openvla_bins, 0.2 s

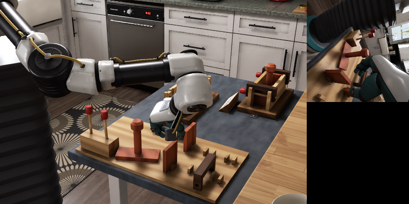R 49 86 1024, 28 59 76, -85 -21 48, 36, tips 15 21 124, 24 72 125, 6 72 125, -10 40 66, -22 39 60. Base. Camera 638, -1 -90 -43

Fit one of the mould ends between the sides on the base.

128 128 129 128 128 128 97 128 128 128 128 128 128 128 128 128 128 128 128 128 128 128 128 128 128
